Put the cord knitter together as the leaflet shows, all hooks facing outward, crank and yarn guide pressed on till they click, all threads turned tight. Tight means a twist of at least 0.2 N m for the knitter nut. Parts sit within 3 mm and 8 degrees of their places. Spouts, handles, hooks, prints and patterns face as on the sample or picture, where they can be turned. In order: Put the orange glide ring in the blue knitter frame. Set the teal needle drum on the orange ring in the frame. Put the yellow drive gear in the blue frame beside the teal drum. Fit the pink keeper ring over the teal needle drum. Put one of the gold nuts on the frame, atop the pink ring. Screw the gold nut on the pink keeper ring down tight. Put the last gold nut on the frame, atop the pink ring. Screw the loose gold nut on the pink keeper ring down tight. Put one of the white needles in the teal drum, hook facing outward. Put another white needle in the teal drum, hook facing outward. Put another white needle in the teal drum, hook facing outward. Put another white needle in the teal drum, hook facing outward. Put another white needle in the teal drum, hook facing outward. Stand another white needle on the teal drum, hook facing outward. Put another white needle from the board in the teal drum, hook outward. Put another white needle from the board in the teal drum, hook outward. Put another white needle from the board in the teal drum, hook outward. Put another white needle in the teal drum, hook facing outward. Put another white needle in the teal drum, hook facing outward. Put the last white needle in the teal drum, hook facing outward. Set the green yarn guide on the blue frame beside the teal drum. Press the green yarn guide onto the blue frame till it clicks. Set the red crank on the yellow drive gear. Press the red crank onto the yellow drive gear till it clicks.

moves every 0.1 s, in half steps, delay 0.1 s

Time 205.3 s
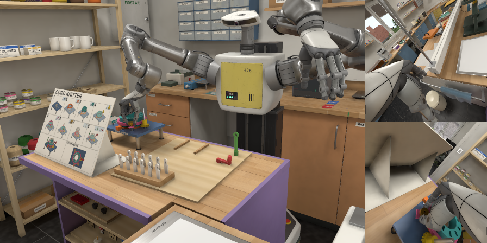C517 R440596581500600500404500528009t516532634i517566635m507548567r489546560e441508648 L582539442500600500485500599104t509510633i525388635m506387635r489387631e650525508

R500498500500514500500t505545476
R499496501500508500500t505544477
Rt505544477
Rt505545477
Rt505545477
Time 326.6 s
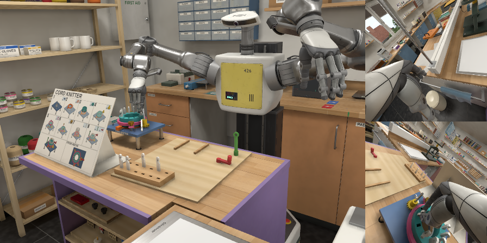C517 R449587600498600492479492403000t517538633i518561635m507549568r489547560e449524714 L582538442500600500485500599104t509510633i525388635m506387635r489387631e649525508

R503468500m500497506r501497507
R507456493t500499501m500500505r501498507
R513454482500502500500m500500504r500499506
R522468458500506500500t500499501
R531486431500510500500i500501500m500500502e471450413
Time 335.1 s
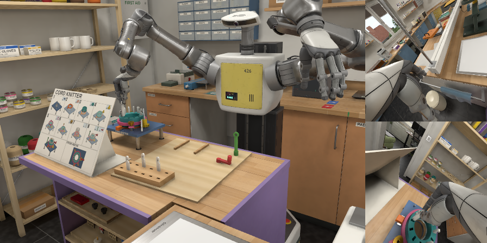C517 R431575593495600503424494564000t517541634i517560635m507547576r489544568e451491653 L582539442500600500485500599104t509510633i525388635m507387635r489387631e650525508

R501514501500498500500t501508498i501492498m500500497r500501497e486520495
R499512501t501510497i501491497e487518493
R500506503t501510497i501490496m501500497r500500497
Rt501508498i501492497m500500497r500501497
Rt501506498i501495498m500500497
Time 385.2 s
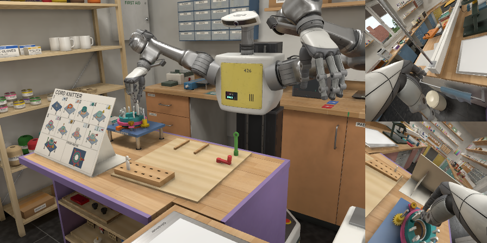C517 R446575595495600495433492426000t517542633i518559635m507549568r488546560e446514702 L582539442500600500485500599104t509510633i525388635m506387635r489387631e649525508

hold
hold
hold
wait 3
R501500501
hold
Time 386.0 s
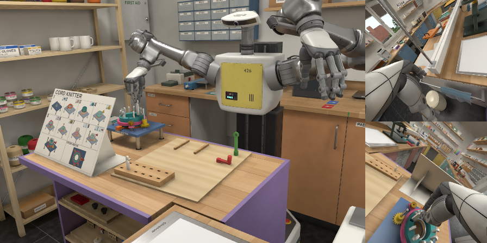C517 R446575595495600495433493426000t517541634i518559635m507549568r488546560e446514702 L582538442500600500485500599104t509510633i525388635m507387635r489387631e649525508

hold
hold
R503500503500500497500
R503502503
R500508503
R501512501
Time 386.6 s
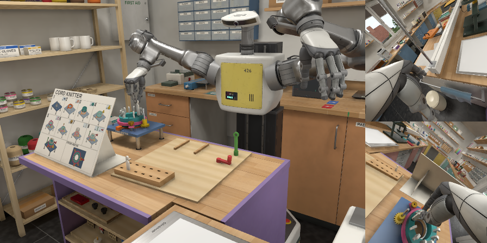C517 R446575595496600495433494426000t517541634i518559635m507549568r488546560e446515702 L582538442500600500485500599104t509510633i525388635m506387635r489387631e649525508

R501512501
R501508501
hold
hold
hold
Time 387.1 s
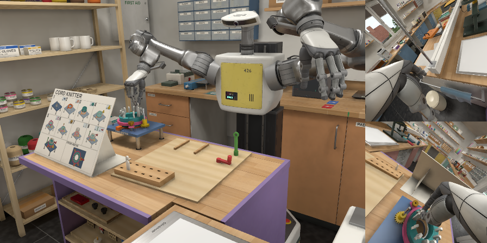C517 R446578595496600495433494426000t517541634i518559635m507549568r488546560e445515701 L582538442500600500485500599104t509510633i525388635m506387635r489387631e649525508

R501506501
R501518501
R503528503
R503532503
R500530503
R500522503
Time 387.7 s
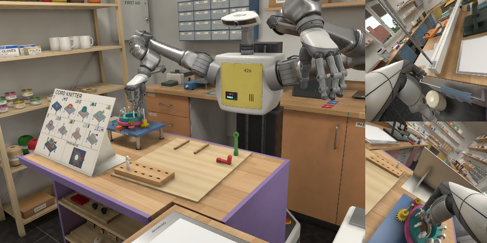C517 R446584595496600495433494426000t517541634i518559635m507549568r488546560e445515700 L582538442500600500485500599104t509510633i525388635m507387635r489387631e649525508

R501512501
hold
hold
hold
Rt501506498i501495498
Rt500501500i500499500
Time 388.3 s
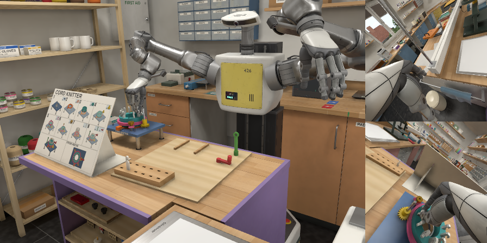C517 R446587595496600495433494426000t517541634i518559635m507549568r488546560e444516699 L582538442500600500485500599104t509510633i525388635m506387635r489387631e649525508

Rt500499500i500501500
Rt500499500
Rt500499500i500501500
Rt500499500i500501500
Rt500498500i500502500
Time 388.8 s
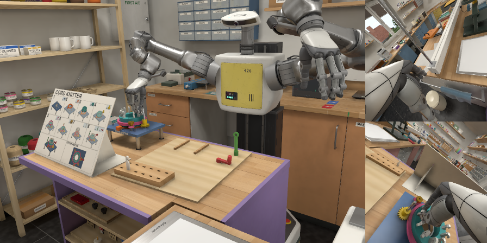C517 R446587595496600495433494426000t517540634i518561635m507549568r488546560e444516699 L582538442500600500485500599104t509510633i525388635m506387635r489387631e649525508

Rt500497500
hold
Ri499502500
Rt499496500
Ri499503500
R500494503
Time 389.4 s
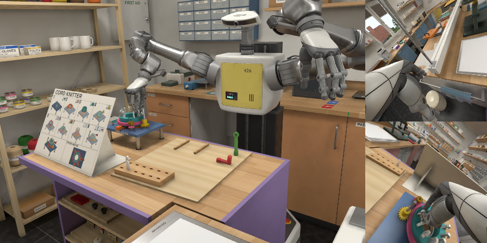C517 R446587595496600495433494426000t517539633i518561634m507549568r488546560e444516699 L582538442500600500485500599104t509510633i525388635m507387635r489387631e649525508

R500486503t499496501
R501474501t499499501i499501501m500498512r501497511
R503462500t500506499i500495499m500498510r501498509
R509458487t501511497i502489497m500500503r500500503e502480483
R520466464500498500500t500498501i500503501m499500502r500500503
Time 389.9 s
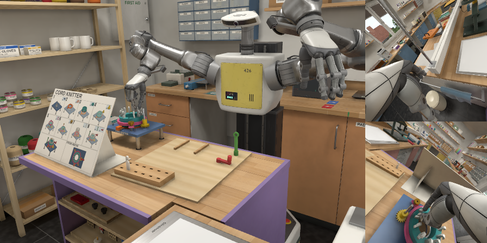C517 R447581595496600495433494426000t517540633i518560634m507546577r489544569e445515700 L582538442500600500485500599104t509510633i525388635m507387635r489387631e649525508

R530480435
R537494407501498499500m500500502
R541508385501496499500m500500502
R536520373500496500500i499501500e498464340
R527528370499496501500m500500502e506480343
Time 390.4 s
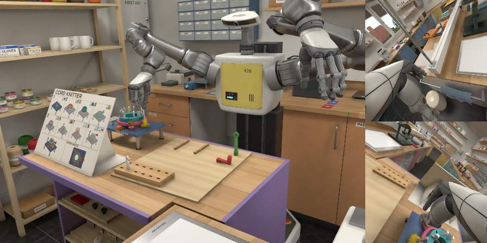C517 R455579572497600496435495424003t516537634i517564636m507547579r489543571e442505675 L582539442501600500485500599104t509510633i525388635m506387635r489387631e649525508

R519532368499496501500e511498350
R507536368497496500500e513518359
R495536367497496500500e515530372
R482536369497496500500e518542380
R472536368497496500500e520554387
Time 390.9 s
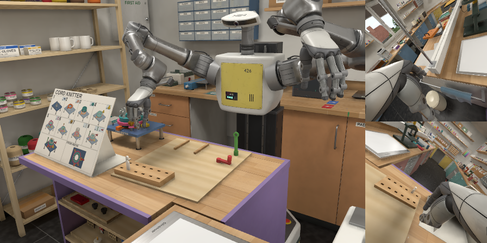C517 R458588535497600497438496422003t516536634i517565636m507547580r489544571e446505636 L582539442500600500485500599104t509510633i525388635m506387635r489387631e650525508

R465534378497496500500e519562400
R462532394497496500500e518564416
R466526422
R474516454
R484506479
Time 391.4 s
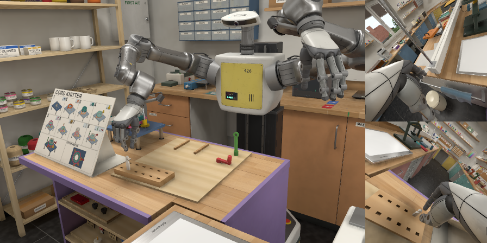C517 R450597507498600498440497420003t516536634i517565636m507547580r489544571e451519612 L582539442500600500485500599104t509510633i525388635m506387635r489387631e650525508

R491500492
hold
hold
R497500503
hold
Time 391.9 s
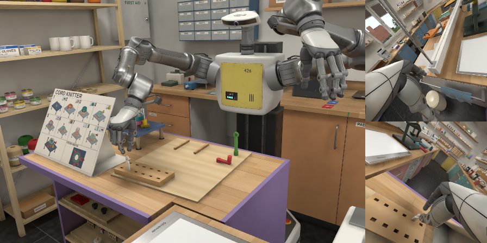C517 R448598504498600497440496420003t516536634i517565636m507547580r489544571e452522610 L582539442500600500485500599104t509510633i525388635m506387635r489387631e650525508

hold
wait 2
R499496504
R497496506
hold
hold
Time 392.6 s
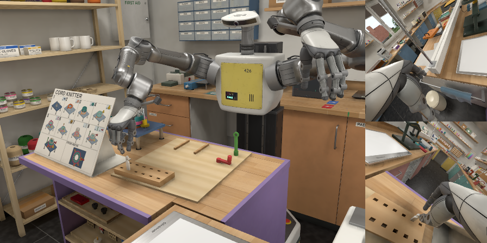C517 R448598505498600497440496420003t516536634i517565636m507547580r489544571e451522610 L582539442500600500485500599104t509510633i525388635m507387635r489387631e650525508

hold
R503504503500496500500
R503512503
R500522503
R500528503
R500522503
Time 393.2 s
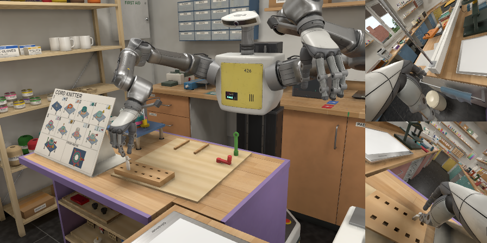C517 R448601504498600497441496419003t516536634i517565636m507547580r489544571e451523610 L582539442500600500485500599104t509510633i525388635m506387635r489387631e650525508

R500514503
hold
hold
hold
Rt501504500i501496500
Rt500503499i500497499
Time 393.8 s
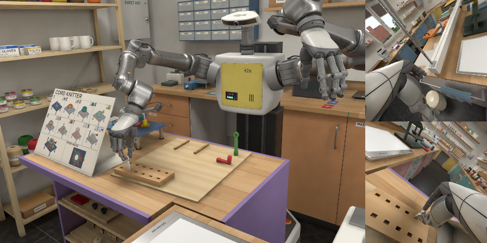C517 R448604504498600497441496419003t516536634i517565636m507547580r489544571e451525609 L582539442500600500485500599104t509510633i525388635m506387635r489387631e650525508

Rt501507498i501493498m500500498r500500499
Rt500502500i500498500m500501500r500500501
Rt500501500i500499500r500500501
Rt500506498i501494498m500500498r500500498
Rt501511496i502489496m500500496r500500497
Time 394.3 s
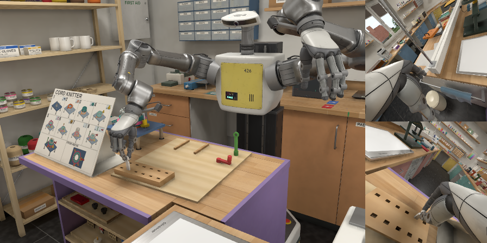C517 R448604504498600497441496419000t517540634i517560635m507548580r489543572e451525609 L582539442500600500485500599104t509510633i525388635m506387635r489387631e650525508

Rt501510496r500500497
Rt501510497m500500497r500500497
Rt501510497m500500497r500500497
Rt500510497m500500497r500500497
Rt501510497m500500497r500500497
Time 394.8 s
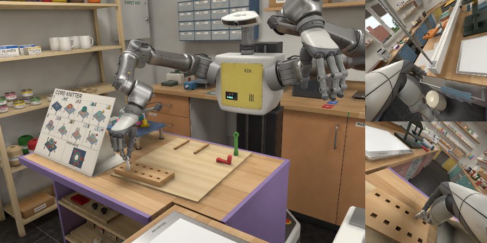C517 R448604504498600497441496419000t517542633i518559635m507548574r489544566e451525609 L582539442500600500485500599104t509510633i525388635m506387635r489387631e650525508

Rt501510497m500500497r500501497
R500496503t501510496m500500497r500501497
R500488503t501510496m500500497r500501497
R500474503t501510497m500500497r500501498
R500460503t500509497m500501498r500501499
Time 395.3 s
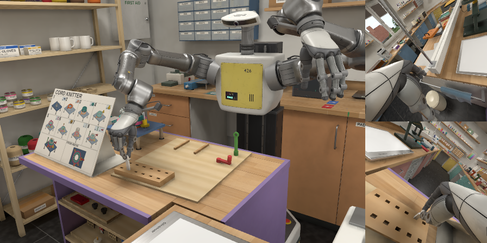C517 R448603504498600497441496419000t517542633i518559635m507548570r489545561e451525609 L582539442500600500485500599104t509510633i525388635m507387635r489387631e650525508

R502452504t501509497r500502499
R500448506t501510497
R505448515500502500500t501510497i502490496
R508448532500510500500t501510497
R515448560500520500500t501510496
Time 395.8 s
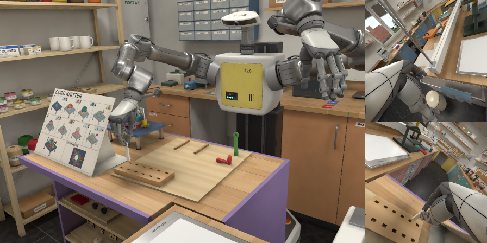C517 R449590506497600497440496420000t517542634i518559635m507549568r489547560e451519612 L582539442500600500485500599104t509510633i525388635m507387635r489387631e650525508

R523446590500530500500t501510496e506432546
R523446614501540501500t501510496
R518448631503548500500t501510497
R508458638503552500500
R498472637503552500500
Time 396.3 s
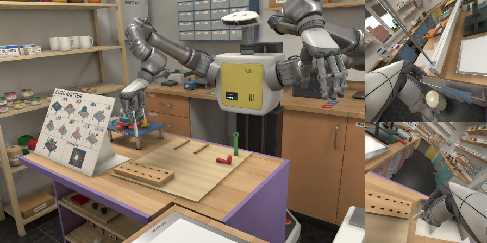C517 R454576533496600496417495445000t517542633i518559635m507549568r489547560e452501627 L582538442500600500485500599104t509510633i525388635m507387635r489387631e650525508

R486484636504552501500e498468564
R476494635504552501500e495478564
R466498634504552501500e490490567
R454500632504552501500e486500571
R448500621501548501500e486508569
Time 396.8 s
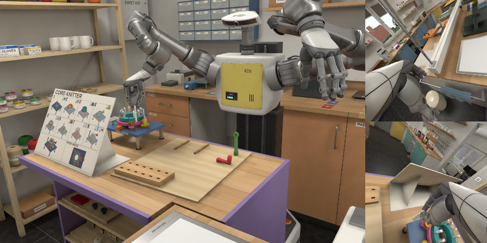C517 R448573569494600499401494489000t517542634i518559635m507549568r489547560e450493648 L582539442500600500485500599104t509510633i525388635m507387635r489387631e650525508

R446502605501542501500e485512560
R455502578503532503500
R471504549504522501500
R484506526503512500500
R493504513
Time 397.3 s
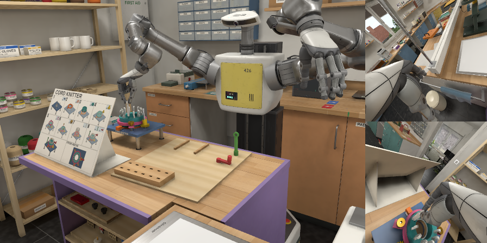C517 R437574590493600501402493518000t517542634i518559635m507549568r489547560e447496664 L582538442500600500485500599104t509510633i525388635m507387635r489387631e650525508

R496500507501502501500
R499498504
hold
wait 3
R501500501
R503500500
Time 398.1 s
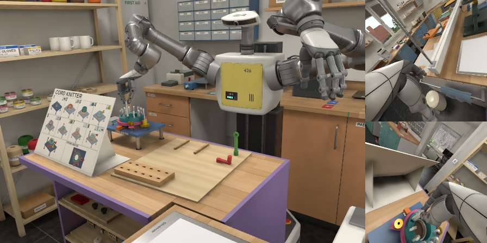C517 R436575591493600502402493520000t517542634i518559635m507549568r489547560e447496664 L582538442500600500485500599104t509510633i525388635m506387635r489387631e650525508

hold
hold
hold
R500500506500500497500
R500502506
R502508504500500497500
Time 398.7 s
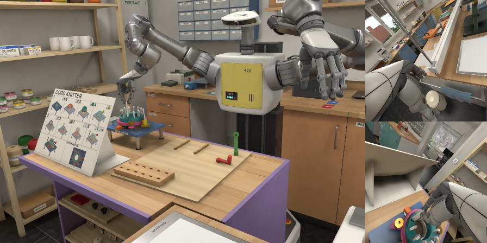C517 R436575591494600502402494520000t517542634i518559635m507549568r489547560e446496664 L582539442500600500485500599104t509510633i525388635m507387635r489387631e650525508

R500512503
R500512503
R500508503
R501504501
hold
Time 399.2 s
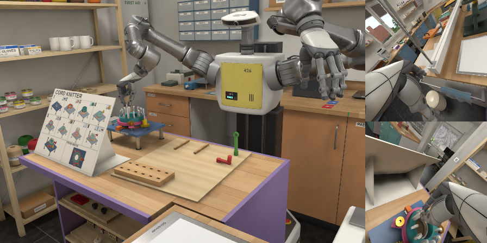C517 R436578591495600502402494520000t517542634i518559635m507549568r489547560e446497664 L582539442500600500485500599104t509510633i525388635m507387635r489387631e650525508

hold
hold
R500506503t503511497
R500518503
R500528503
R500532503
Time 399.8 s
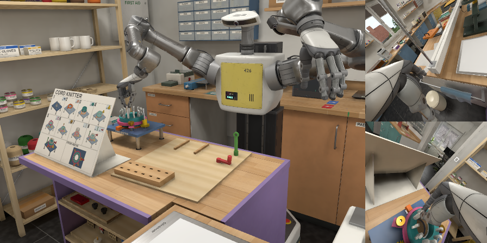C517 R436580591495600502402495520000t517542634i518559635m507549568r489547560e445498663 L582538442500600500485500599104t509510633i525388635m506387635r489387631e650525508

R503530503
R501522501t503510496
R500512503
hold
Rt503510497
